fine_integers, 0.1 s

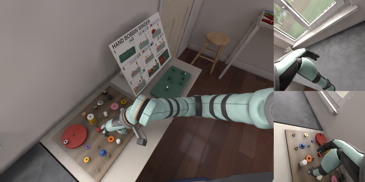R 454 -329 89, 0 0 -100, 99 -13 0, 53, tips 13 6 105, 20 71 106, 5 73 105. L 538 158 318, 0 0 -100, -100 0 0, 81, tips 13 10 103, 18 -89 104, 3 -90 105. Base. Camera 402 -136 612, -7 -60 -79, -100 8 3
45407,-32916,8935,23580,20752,-71,5339,1287,633,10457,1974,7121,10559,534,7343,10533,53755,15848,31839,22216,-22206,-58,8060,1275,1032,10332,1780,-8903,10426,344,-8951,10525,0,0,0

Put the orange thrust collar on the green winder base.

46626,-33156,8158,21967,22428,25,3520,1286,1731,10410,1974,6355,10552,535,6502,10530,53768,15870,31833,22216,-22204,-59,8060,1275,1032,10332,1780,-8903,10426,344,-8951,10525,-3,1,-1
